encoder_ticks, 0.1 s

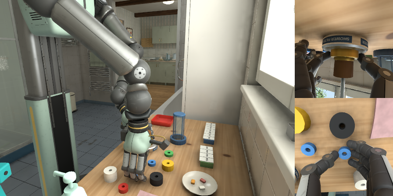R joints 70 25 -120 57 -48 4 -141, 567 -266 18, 0 0 -100, 0 -100 0, 23, tips 0 -20 145, 23 14 145, 0 21 147, -23 15 145. L joints 43 12 -113 76 25 -45 -16, 511 -88 35, 70 -34 -62, 43 90 0, 52, tips 0 37 144, 23 -78 145, 0 -33 146, -23 -78 145. Torso joints 903. Base. Camera 773 -702 385, -36 90 -25, 93 38 0
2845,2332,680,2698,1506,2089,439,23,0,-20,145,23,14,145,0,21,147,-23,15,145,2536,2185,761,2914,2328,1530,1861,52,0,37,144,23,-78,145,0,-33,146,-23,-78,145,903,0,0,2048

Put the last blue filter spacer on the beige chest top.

2841,2329,680,2691,1508,2092,437,25,0,-21,145,23,15,146,0,22,147,-23,15,146,2535,2184,762,2910,2324,1532,1862,37,0,5,134,23,-78,145,0,12,127,-23,-78,145,902,0,0,2048
